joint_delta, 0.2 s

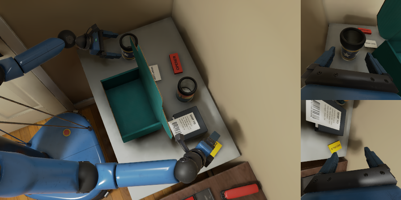R joints 20 21 79 30 -68 42, 678 -321 198, 64 26 -72, 65 31 69, 81. L joints 16 -12 93 47 -35 122, 522 244 100, 83 -20 -52, -24 -97 0, 94. Torso joints 800. Base. Camera 400 -407 1301, 13 28 -95, 92 -40 0

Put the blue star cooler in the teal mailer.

R511512468535520724500
